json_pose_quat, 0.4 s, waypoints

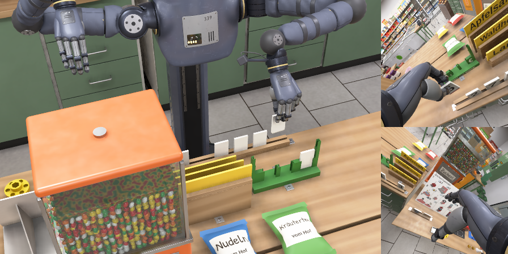R 355 -406 1269, 0 0 -100, 100 0 0, 96, tips 15 -12 123, 21 106 124, 4 106 125, -13 107 122, -28 104 102. L 524 124 1049, 4 0 -100, -100 -4 -4, 1, tips 15 -36 124, 24 -53 126, 6 -52 126, -10 -40 59, -21 -40 54. Base. Camera 1567 -397 2041, -73 17 -67, 27 96 -4
{"right": {"position": [0.355, -0.406, 1.269], "rotation": [0.001, 0.707, 0.707, 0.000], "gripper": 0.096, "thumb": [0.015, -0.012, 0.123], "index": [0.021, 0.106, 0.124], "middle": [0.004, 0.106, 0.125], "ring": [-0.013, 0.107, 0.122], "little": [-0.028, 0.104, 0.102]}, "left": {"position": [0.524, 0.124, 1.049], "rotation": [0.016, -0.721, 0.692, -0.015], "gripper": 0.001, "thumb": [0.015, -0.036, 0.124], "index": [0.024, -0.053, 0.126], "middle": [0.006, -0.052, 0.126], "ring": [-0.010, -0.040, 0.059], "little": [-0.021, -0.040, 0.054]}, "base": [0.000, 0.000, 0.000]}

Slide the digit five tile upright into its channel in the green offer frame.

{"right": {"position": [0.356, -0.407, 1.268], "rotation": [0.000, 0.707, 0.707, 0.000]}, "left": {"position": [0.602, 0.076, 1.062], "gripper": 0.000, "thumb": [0.016, -0.048, 0.120], "index": [0.022, -0.048, 0.123], "middle": [0.005, -0.045, 0.122], "ring": [-0.010, -0.041, 0.056], "little": [-0.021, -0.041, 0.051]}}
